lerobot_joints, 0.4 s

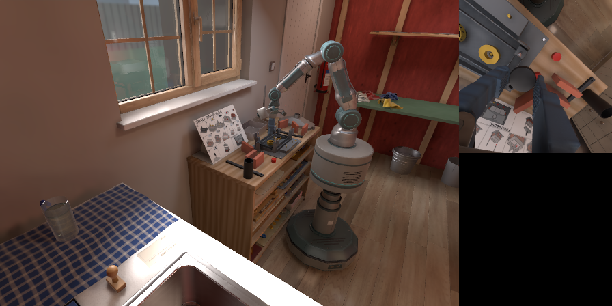R joints -77 19 118 7 41 3, 111 455 168, -8 4 -100, -93 36 9, 46. Torso joints 170. Base. Camera -1338 847 822, 87 -7 -48, -8 -100 1
{"j1.pos": -77.4, "j2.pos": 19.3, "j3.pos": 118.1, "j4.pos": 7.2, "j5.pos": 41.4, "j6.pos": 3.0, "grip.pos": 51, "t1.pos": 169.7, "forward.pos": 0.0, "left.pos": 0.0, "turn_left.pos": 0.0}

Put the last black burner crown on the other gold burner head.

{"j1.pos": -65.6, "j2.pos": 20.9, "j3.pos": 118.6, "j4.pos": 6.5, "j5.pos": 39.7, "j6.pos": -3.4, "grip.pos": 41, "t1.pos": 169.7, "forward.pos": 0.0, "left.pos": 0.0, "turn_left.pos": 0.0}
